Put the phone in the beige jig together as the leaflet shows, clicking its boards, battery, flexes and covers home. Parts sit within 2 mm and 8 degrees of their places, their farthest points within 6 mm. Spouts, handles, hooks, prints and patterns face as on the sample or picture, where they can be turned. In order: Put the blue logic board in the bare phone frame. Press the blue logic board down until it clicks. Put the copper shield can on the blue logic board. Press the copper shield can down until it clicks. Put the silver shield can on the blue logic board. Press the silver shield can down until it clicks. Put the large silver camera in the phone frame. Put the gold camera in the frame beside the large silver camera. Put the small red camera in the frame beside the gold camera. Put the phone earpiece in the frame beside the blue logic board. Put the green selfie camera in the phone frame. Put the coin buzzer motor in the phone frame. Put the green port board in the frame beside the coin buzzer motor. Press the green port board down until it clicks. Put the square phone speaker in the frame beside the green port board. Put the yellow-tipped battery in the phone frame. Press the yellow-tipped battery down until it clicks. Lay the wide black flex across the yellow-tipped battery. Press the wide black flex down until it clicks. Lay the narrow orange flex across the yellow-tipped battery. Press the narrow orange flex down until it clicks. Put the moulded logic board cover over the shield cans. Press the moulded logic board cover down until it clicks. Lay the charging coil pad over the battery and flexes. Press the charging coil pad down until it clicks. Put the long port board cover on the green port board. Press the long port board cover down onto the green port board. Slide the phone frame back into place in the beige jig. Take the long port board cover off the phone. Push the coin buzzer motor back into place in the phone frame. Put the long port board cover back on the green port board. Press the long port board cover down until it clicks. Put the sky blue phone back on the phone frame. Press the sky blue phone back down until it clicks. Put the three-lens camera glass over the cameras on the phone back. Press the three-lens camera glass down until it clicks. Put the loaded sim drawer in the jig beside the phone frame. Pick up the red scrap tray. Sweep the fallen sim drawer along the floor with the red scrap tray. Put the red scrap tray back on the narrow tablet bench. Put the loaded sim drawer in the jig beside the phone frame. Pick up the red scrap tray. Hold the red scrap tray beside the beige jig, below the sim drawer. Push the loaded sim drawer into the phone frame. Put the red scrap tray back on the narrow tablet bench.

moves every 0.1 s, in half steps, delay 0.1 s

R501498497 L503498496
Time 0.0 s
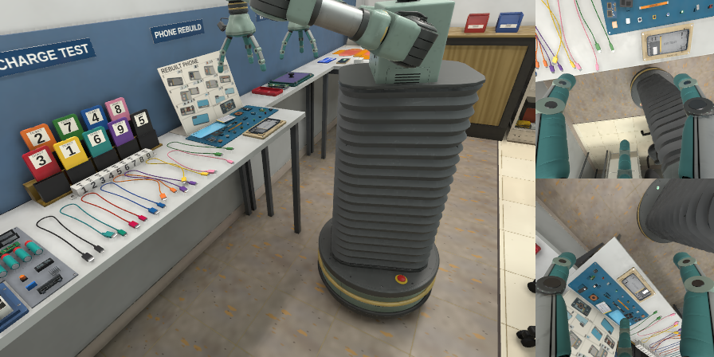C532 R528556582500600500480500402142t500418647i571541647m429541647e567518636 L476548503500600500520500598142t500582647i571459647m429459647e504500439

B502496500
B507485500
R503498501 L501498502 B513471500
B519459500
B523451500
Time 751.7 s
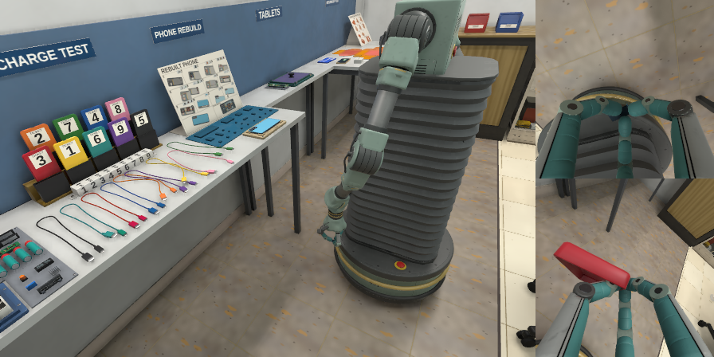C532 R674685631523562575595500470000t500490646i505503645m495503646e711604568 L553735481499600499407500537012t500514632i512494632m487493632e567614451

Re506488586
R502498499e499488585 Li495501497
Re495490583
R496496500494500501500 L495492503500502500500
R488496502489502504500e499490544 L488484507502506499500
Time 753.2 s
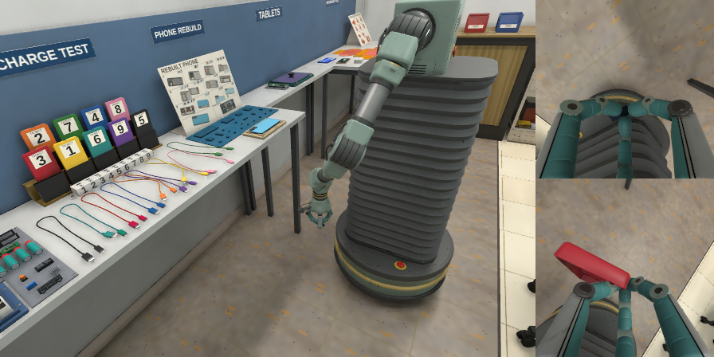C532 R658684633517590540592500461000t500490646i505503645m495503646e709597607 L538716489500600500419500559012t500514632i512494632m487493632e551604445

R457482510482516510500 L467438523500522500500
R460478510482518510500 L467436523500522500500
R461470512484520509500 L469436522502522499500
R463466511484524509500 L470434521500522500500i495502497
R462462510487528509500 L473434522499524498500
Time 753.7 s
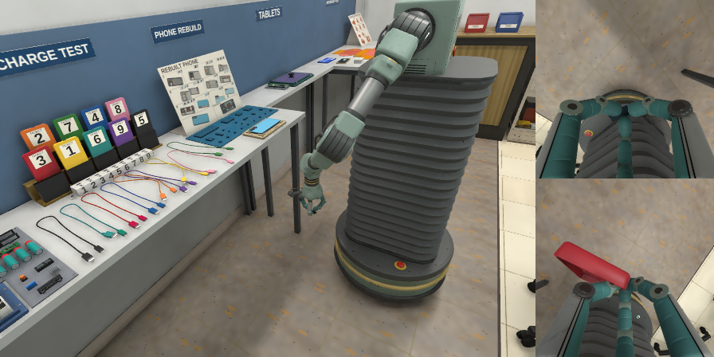C532 R647679635514597522585500448000t500490646i505503645m495503646e704597614 L530700495499600500432499573012t500514632i512494632m487493632e542597443

R461460512490530510500 L477432520499524498500
R463456511490532510500e479508512 L477432517500524500500
R463452511490534510500 L482432512500522500500
R465450510491536509500 L486432512500524500500
R463448511491538509500 L490430510500524500500
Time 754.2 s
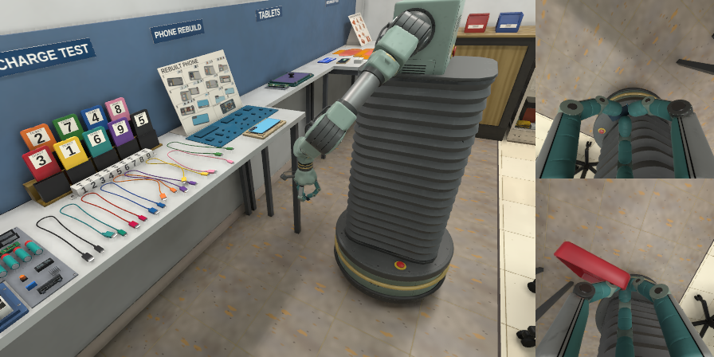C532 R638670638510599510569500428000t500490646i505503645m495503646e700598618 L524685500500600500447500585012t500514632i512494632m487493632e534588442

R463448511491538509500 L493430508500526500500
R463446511492538511500e479496523 L494428506500528500500
R463446511494538510500e479496520 L496428505500530500500
R462446510495538512500 L497426504500530500500
R461448508495536512500 L497424504499530498500
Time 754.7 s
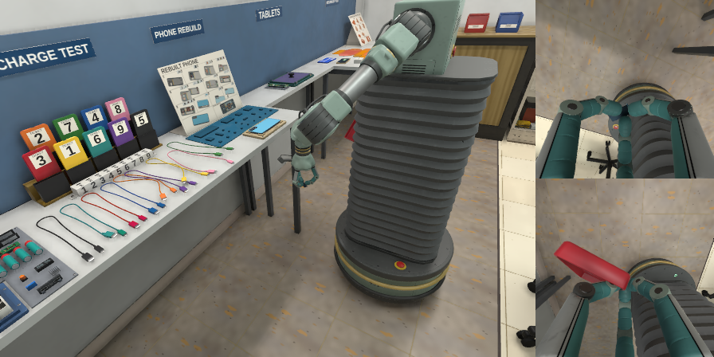C532 R628658640504600502544500410000t500490646i505503645m495503646e695597623 L523669501499600500468500595012t500514632i512494632m487493632e528578439

R460450506496536514500 L499424503499532498500
R458452507496534514500 L499424503499532498500
R458454507497532515500 L499422503500532500500
R457456505497532515500e479502512 L499422503500532500500
R455456502498534517500 L499422503502532499500
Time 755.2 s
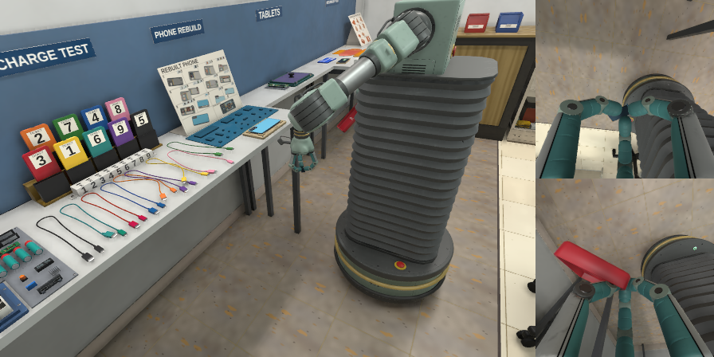C532 R619648642495600499519500402000t500490646i505503645m495503646e691594629 L522653502500600500490500600012t500514632i512494632m487493632e524568437

R452456499498536517500 L499424503500532500500
R451458497500538516500 L499424503500530500500
R450458496501538515500 L500426504500530500500
R449458494502538517500e466512505 L498428505499528498500
R448458492504536516500e462516502 L498430505499526498500i494502496
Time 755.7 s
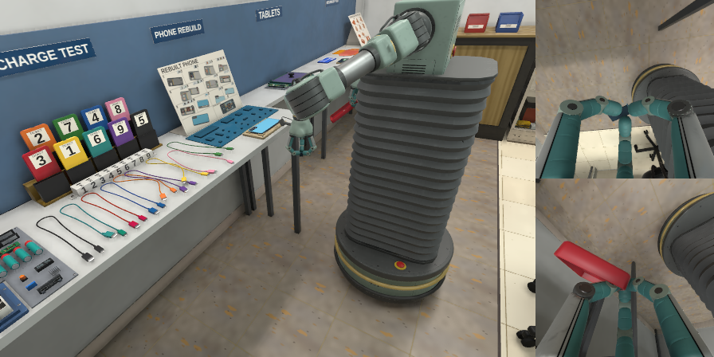C532 R606637642481598502487500401000t500490646i505503645m495503646e686595631 L522634503499600500518500598012t500514632i512494632m487493632e521558435

R447458490504536516500e457516501 L497430506500524500500
R444458490505534518500 L497432506500522500500
R442458491505532518500 L498434508500520500500t500499500
R440460490508526518500 L497438515500518500500
R438460491510522518500 L496438523500518500500
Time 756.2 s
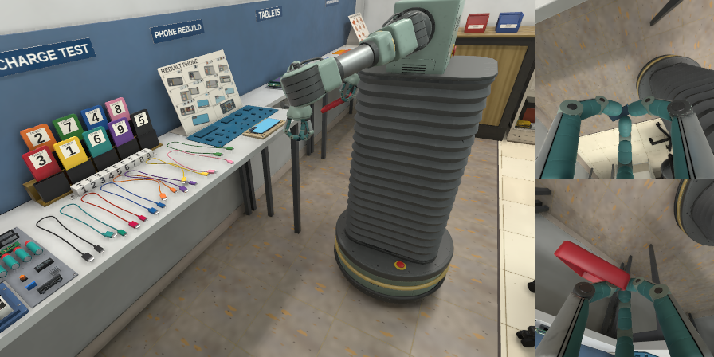C532 R592628640470594513460500408000t500490646i505503645m495503646e677598632 L521618505500600500536500593012t500514632i512494632m487493632e519550436

R436462492510518518500e434524493 L495440532500516500500
R433462494510512518500e431524487 L496440539500516500500
R428464494511508519500e430526484 L496442548500514500500
R425462493512506521500e429524479 L495444553500514500500
R423466492512506521500e427524476 L497450552500510500500
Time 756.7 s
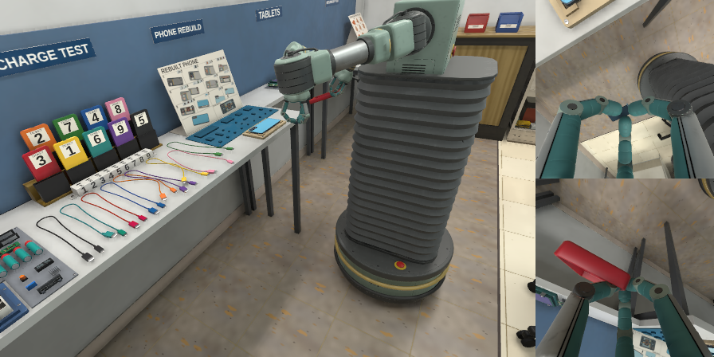C532 R576620639459588524450500413000t500490646i505503645m495503646e662603630 L519605514500600500548500588012t500514632i512494632m487493632e514544443

R418464492513504523500e427520471 L496454550500508500500
R412466494514504522500 L498462542500508500500
R409466493515504524500 L499470532
R412470494515502524500 L501482518
R418472492514502522500 Lt500499499
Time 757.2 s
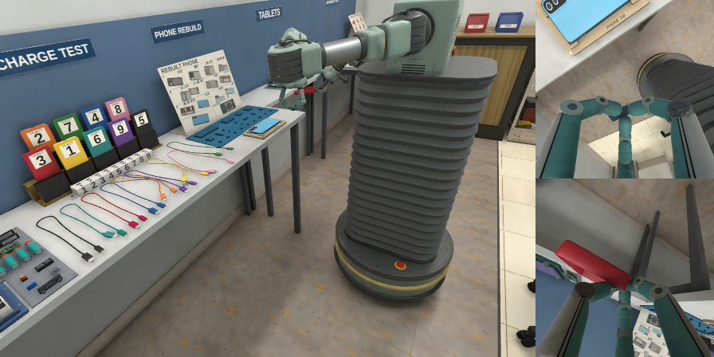C532 R555612638445576534447500416000t500490646i505503645m495503646e645607624 L518596524500600500554500584012t500514632i512494632m487493632e509540454

R433476494512500518500
R449480494508500514500
R471488498505500509500
hold
R500496500
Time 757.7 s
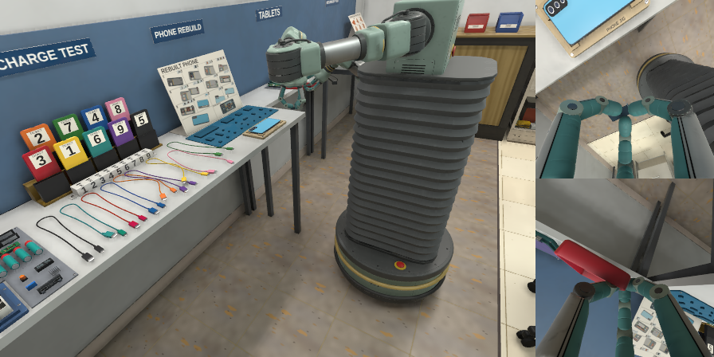C532 R541608637438567540446500416000t500490646i505503645m495503646e636608622 L518596525500600500553500585012t500514632i512494632m487493632e509539455

hold
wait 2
Lm505501498
hold
R504496500 L504498500
hold
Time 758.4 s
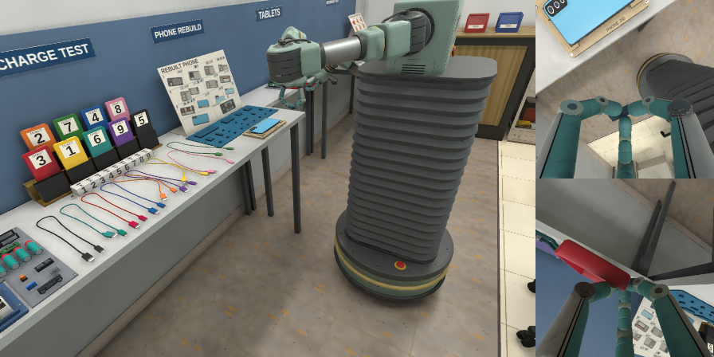C532 R541608637437567540446500416000t500490646i505503645m495503646e636607622 L518596525500600500553500585012t500514632i512494632m487493632e509539455

hold
hold
B502500500
B509500500
L500498500m505501497 B520499499
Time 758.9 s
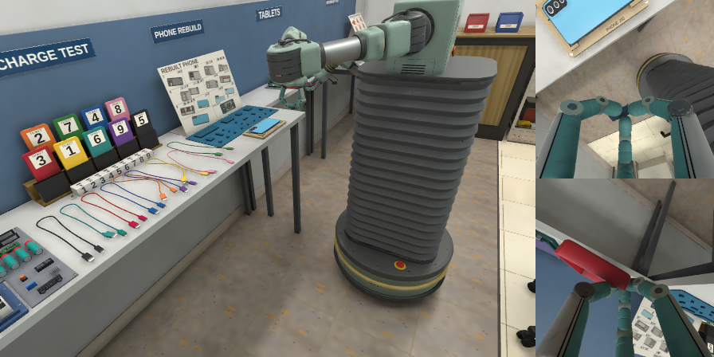C532 R541608637437567540446500416000t500490646i505503645m495503646e636607622 L518596525500600500553500585012t500514632i512494632m487493632e509540455

B531499498
Li495501497 B540499498
B546498498
B549498498
B548498497
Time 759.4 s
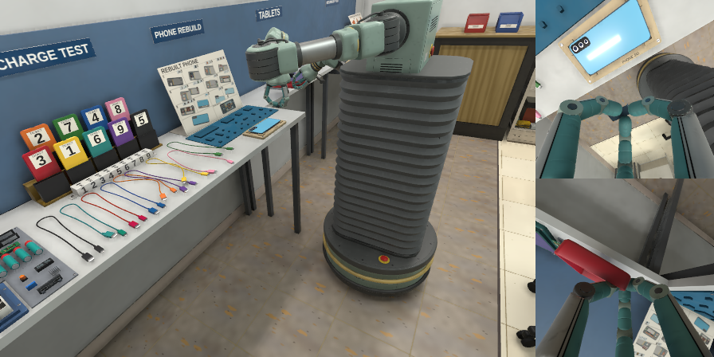C532 R525608649438567540446500416000t500490646i505503645m495503646e622607631 L501596537500600500554500584012t500514632i512494632m487493632e494540466

B543498498
B536499498
B527499499
B517499499
hold
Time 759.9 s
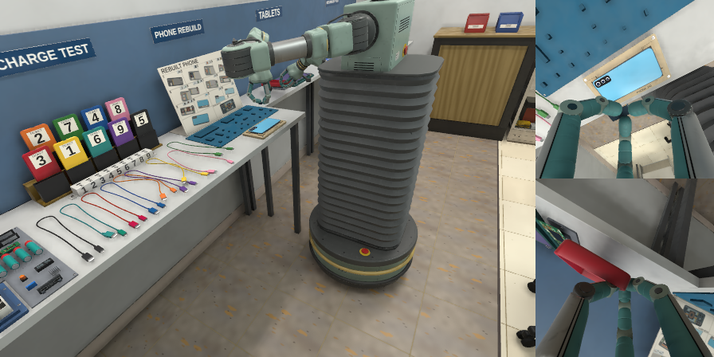C532 R510608661438567541445500416000t500490646i505503645m495503646e606608643 L485596549500600500555500584012t500514632i512494632m487493632e476539478

hold
hold
hold
R496500502
hold
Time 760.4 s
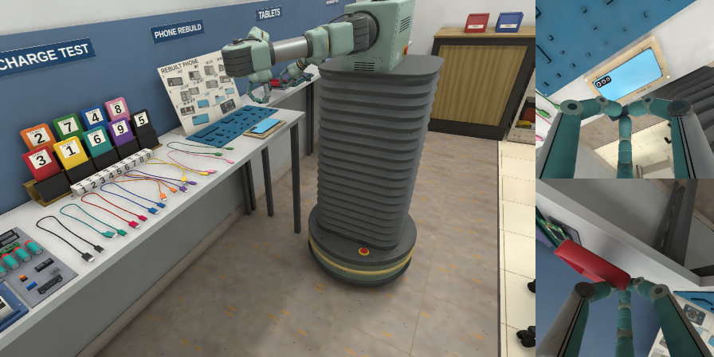C532 R511607661438567541445500416000t500490646i505503645m495503646e605608644 L486595548500600500555500584012t500514632i512494632m487493632e475539479

hold
hold
hold
hold
hold
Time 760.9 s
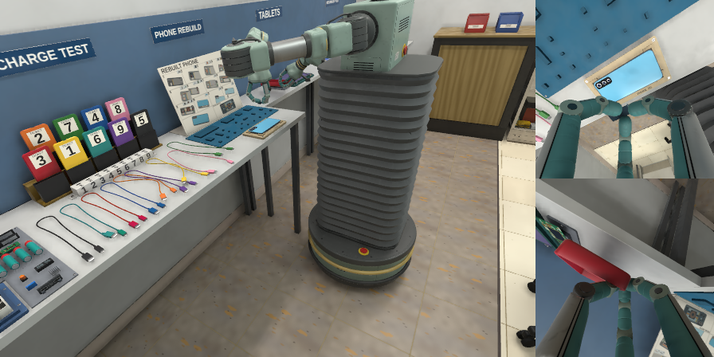C532 R510608661438567541445500416000t500490646i505503645m495503646e605608644 L485596549500600500555500584012t500514632i512494632m487493632e475540479

R496500502 L499500514505500497500
R491504505503500501500 L494504531511498494500
R485508506 L488508552517496489500
R482510508504500500500 L484510570524496485500
R477512508504500500500 L481514586529496482500
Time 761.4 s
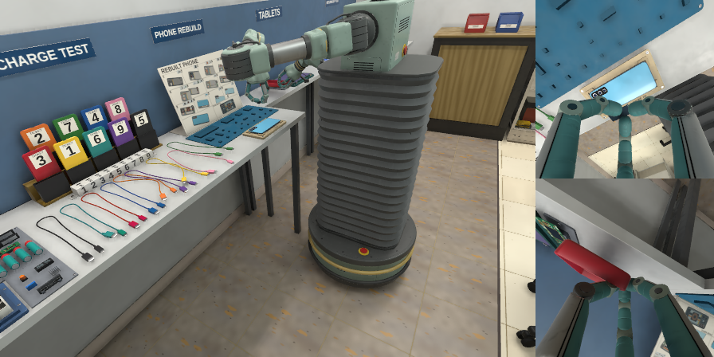C532 R508609662438567541445500416000t500490646i505503645m495503646e604607644 L484597556505600507553491584012t500514632i512494632m487493632e475542481

R475514509505500502500 L478516597535494481500
R474514510505500502500 L476516602537492480500m506501496
R474514512505500502500 L476518602537492480500
R473516513504500500500 L477520599537494480500
R474516512504502500500 L478524597537496480500
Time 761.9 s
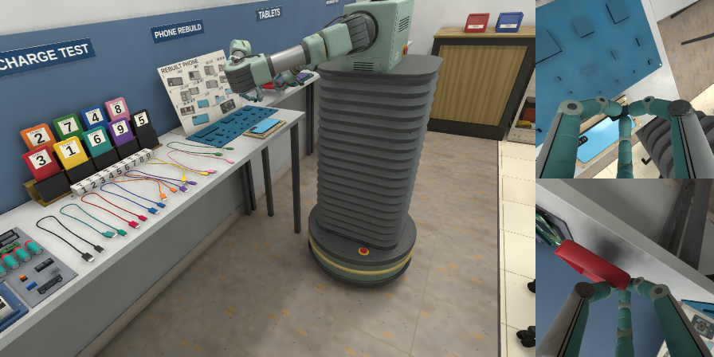C532 R501613665438565544445504417000t500490646i505503645m495503646e601606645 L478601579520592534545461580012t500514632i512494632m487493632e475553489

R475514509504500500500 L479526591538498482500
R479512507505500502500 L480530588538498482500
R483508507 L481532586538498482500
R487506505503500501500 L481534586538500482500
R492506502 L483534585538500482500
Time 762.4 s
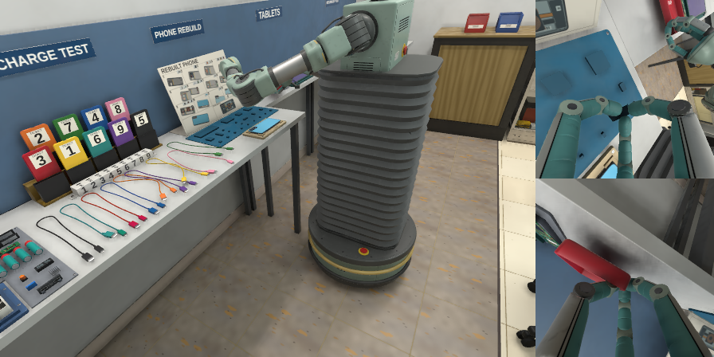C532 R496617667438563546445506417000t500490646i505503645m495503646e598605645 L473608602533573559535432565012t500514632i512494632m487493632e479567500

R496508502 L482534583538500482500
R500510500 L485530577533498482500
R501512502 L486526567530498484500
R500510500 L489518551524498489500
R500508500 L492512536517500493500
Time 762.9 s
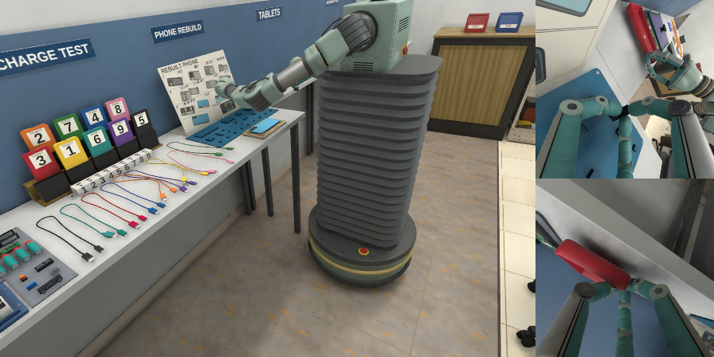C532 R494620668438563546445507417000t500490646i505503645m495503646e598605644 L469615620542549576523413543012t500514632i512494632m487493632e485579517

R502504499 L496506518
L501500506
hold
hold
L501496497500498500500
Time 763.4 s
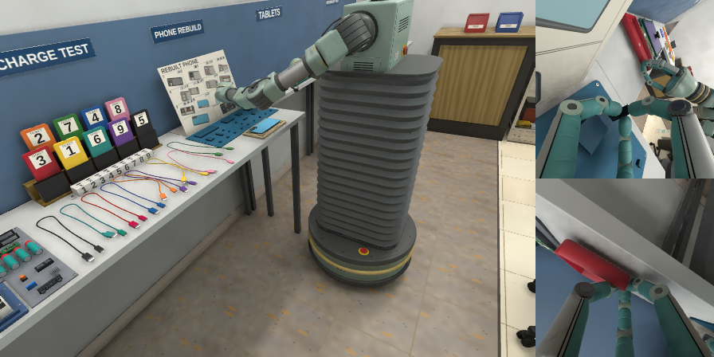C532 R494621668438563546445507417000t500490646i505503645m495503646e598606644 L468616624543544579521410539012t500514632i512494632m487493632e487580524

hold
hold
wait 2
L505496497
hold
R501496497
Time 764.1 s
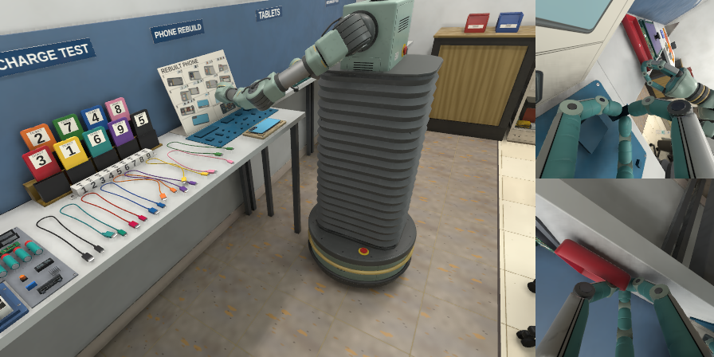C532 R494621668438563546445507417000t500490646i505503645m495503646e598606644 L468616624543544579521410539012t500514632i512494632m487493632e487580523

Lm505500497
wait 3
L504496498
R502498499
R502500499
hold
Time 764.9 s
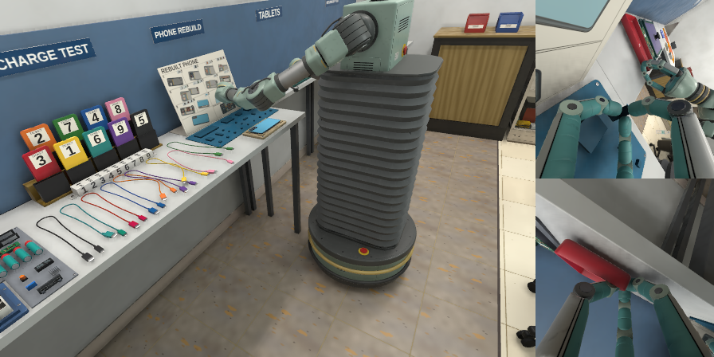C532 R494621668438563546445506417000t500490646i505503645m495503646e598606644 L468616624543544579521410539012t500514632i512494632m487493632e487580523

R502500499
R502500499
R502500499
R502500499
R502500499
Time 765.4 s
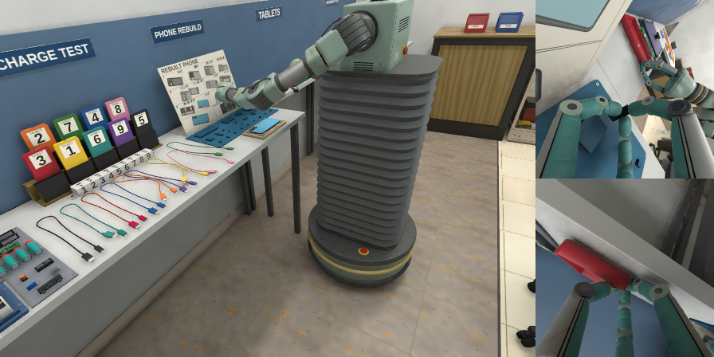C532 R494622668438563546445506417000t500490646i505503645m495503646e598606644 L468616624543544579521410539012t500514632i512494632m487493632e487580523

R502502499
hold
R502496499
hold
hold
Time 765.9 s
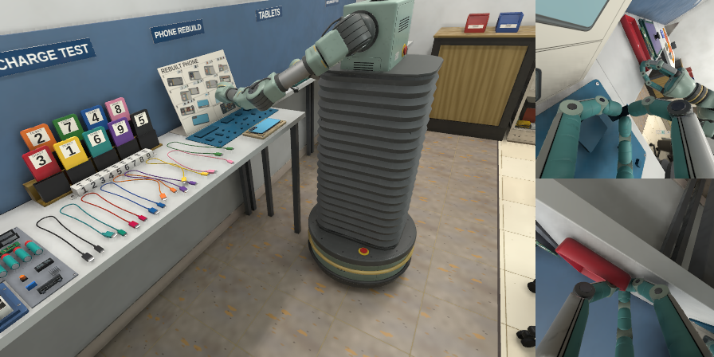C532 R494622668438563546445506417000t500490646i504503645m495503646e598606644 L468616624543544579521410539012t500514632i512494632m487493632e487580523

hold
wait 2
R502494499t500516491i481488486m520489485
R502492499t500505498i494496497m506496497
R504486498t500499500i501500500m499500500
R505482497t500498500i502501500m498501500
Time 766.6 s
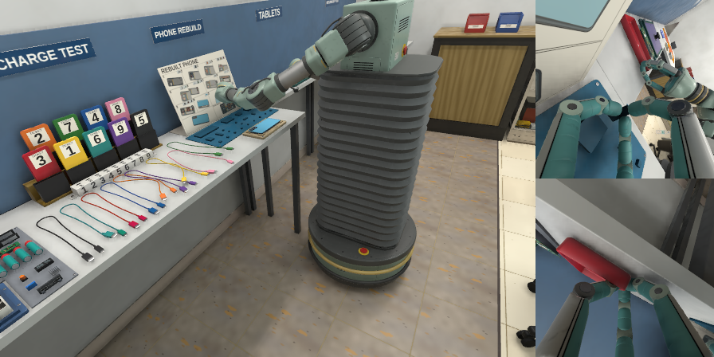C532 R494621668438563546445507417000t500489647i505504646m494503647e598606644 L468616624543544579521410539012t500514632i512494632m487493632e487580523

R507478496t500497499i503502499m498501499
R507476496t500497499i504502499m496502499
R508468493t500496500i506503500m494504500
R513464491t500498500
R521470484496500497500t500500501i504502501
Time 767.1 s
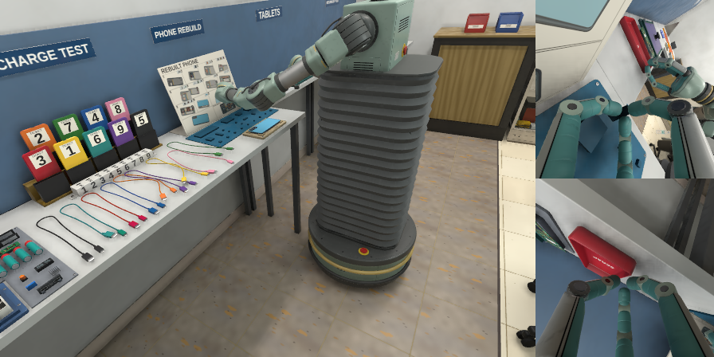C532 R496616667438563546445507417012t500483646i511507645m488506646e598605644 L468616624543544579521410539012t500514632i512494632m487493632e487580523

R530482479493500495500t500501500
R540490469489500492500
R551492463487500489500
R555490459486498487500
R555490459487498489500
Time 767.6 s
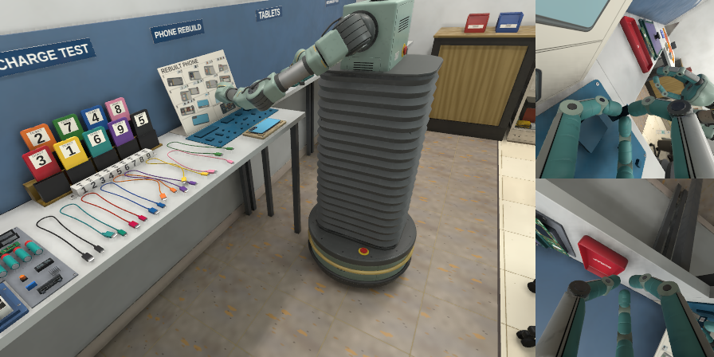C532 R503613661441569542445504417016t500484646i513508646m486508647e599607642 L468616624543544579521410539012t500514632i512494632m487493632e487580523

R547490465488500491500
R537492473489500492500
R523494483
hold
hold
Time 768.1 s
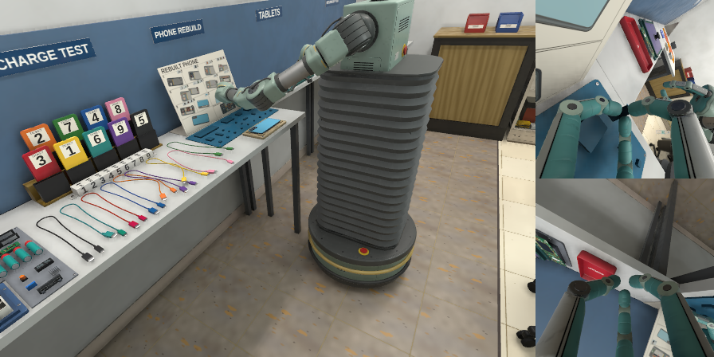C532 R513612654445576535446500416016t500484646i513508646m486508647e600610638 L468616624543544579521410539012t500514632i512494632m487493632e487580523

hold
L502504495500502500500m505500498
L500510491t501500500m504500498
L500514491500502500500i496501497
L499512494500502500500
L500508496i496500498
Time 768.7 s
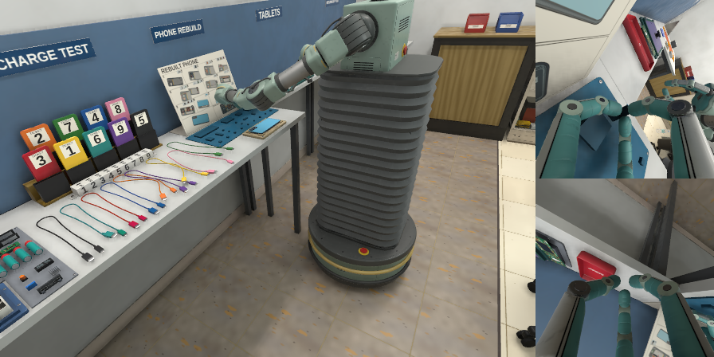C532 R513612654446576535446500416016t500484646i513508646m486508647e600610638 L468618623544544578521410539012t500514632i512494632m487493632e488580524

L500500496i497501499m503501499
L502498495
L501496493m502501499
L500496491
hold
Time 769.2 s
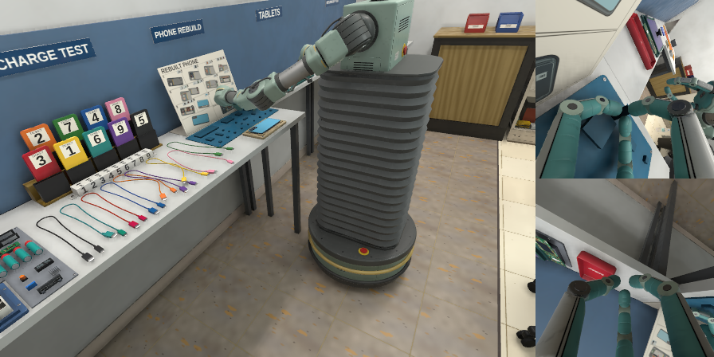C532 R513612654446576535446500416016t500484646i513508646m486508647e600610638 L467620623544544578522410539012t500514632i512494632m487493632e488580524

L498496492
L498498492
L498498492
L498498492
hold
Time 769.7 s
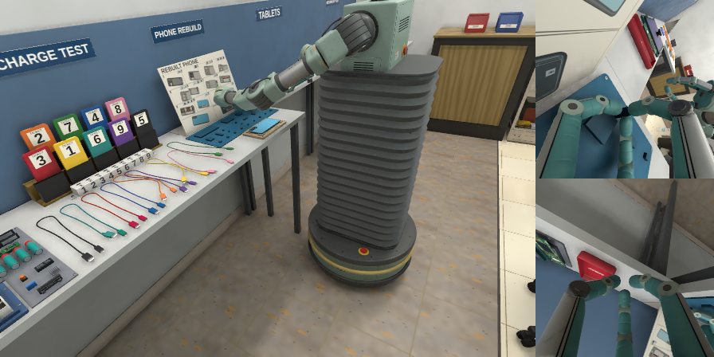C532 R513612654446576535446500416016t500484646i513508646m486508647e600610638 L467620621544544578521410539012t500514632i512494633m487494632e487580524

Li497500498
L503496496
hold
R502496499
hold
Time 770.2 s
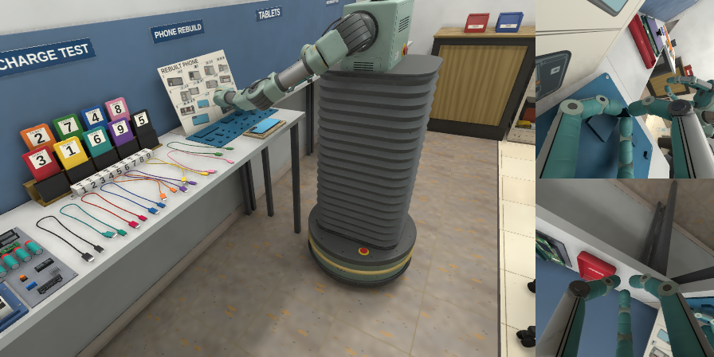C532 R513612654446576535446500416016t500484646i513508646m486508647e600610638 L467620621544544578521410539012t500514632i512494633m486494632e487580523

hold
hold
L500496496
L499496494
L498496492
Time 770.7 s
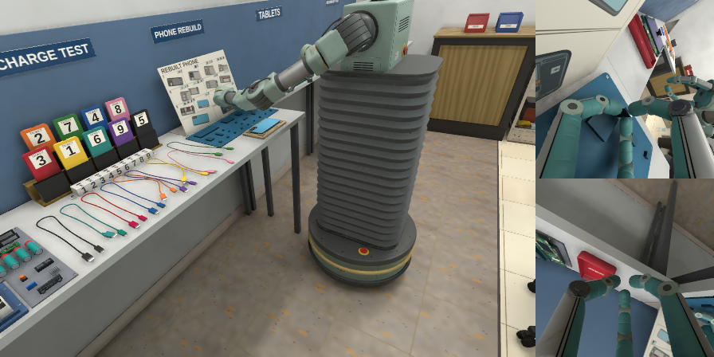C532 R513612654446576535446500416016t500484646i513508646m486508647e600610638 L466620621544544578521410539012t500514632i512494633m486494632e487580523

hold
L501496493
hold
hold
hold
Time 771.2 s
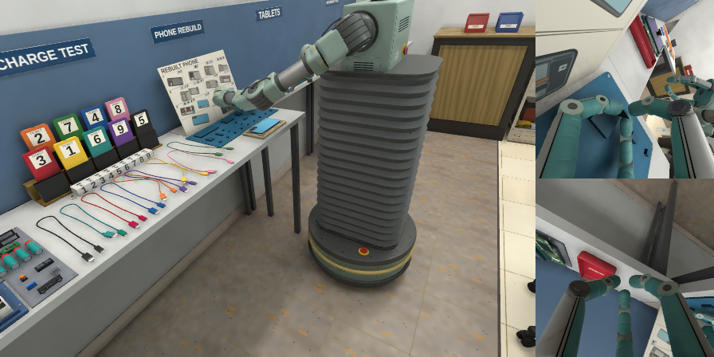C532 R513612654446576535446500416016t500484646i513508646m486508647e600610638 L466620620544544578522410539012t500514632i513494633m486494632e487580522

hold
hold
hold
hold
hold
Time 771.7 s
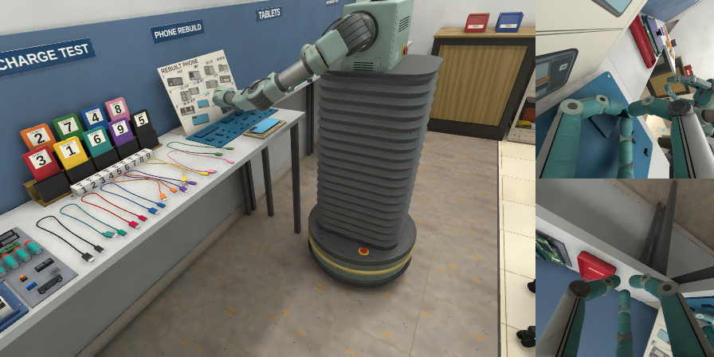C532 R513612654446576535446500416016t500484646i513508646m486508647e600610638 L466620620544544578521410539012t500514632i513495633m486494632e487580522

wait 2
L501496497
L500496496
L499496494
hold
L501496493
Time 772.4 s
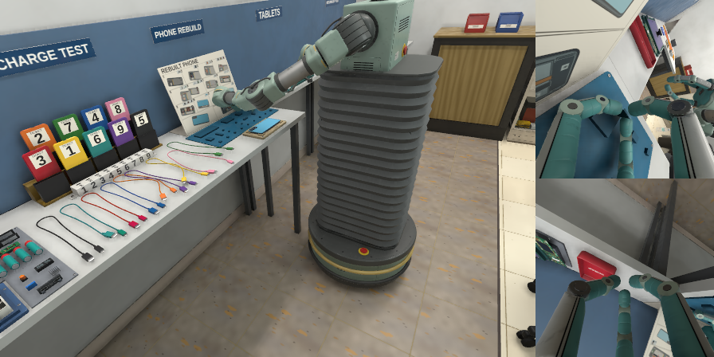C532 R513612654446576535446500416016t500484646i513508646m486508647e600610638 L466620619544544578521410539012t500514632i513495633m486494632e487580522

hold
hold
L504498498
L504496498
L504498498i499500500m501500500
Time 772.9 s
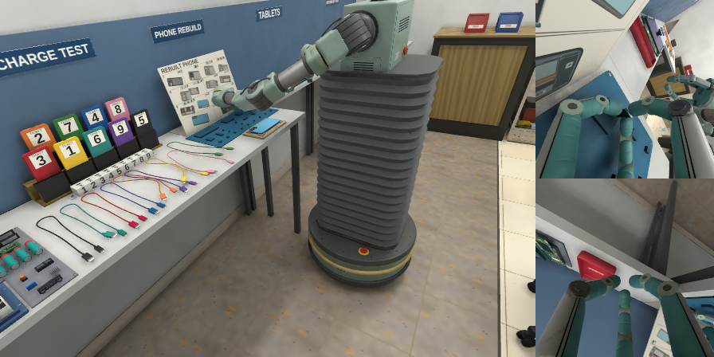C532 R513612654446576535446500416016t500484646i513508646m486508647e600610638 L465619619544544578521410538012t500514632i512495632m487495632e487580522

Li500499500m500499500
Lt500502500i502499500m498499500
Lt500503500i503498500m497498500
Lt500505500i504497500m496497500
L503494501t500509500i508494500m493495500
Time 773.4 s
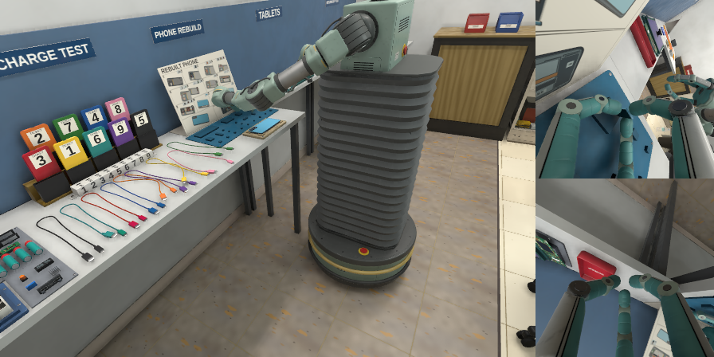C532 R513612654446576535446500416016t500484646i513508646m486508647e600610638 L465620619544544578522410539016t500516632i514494632m485494632e487580522

Lm494495500
L502492499
L504492498
hold
Li500499500
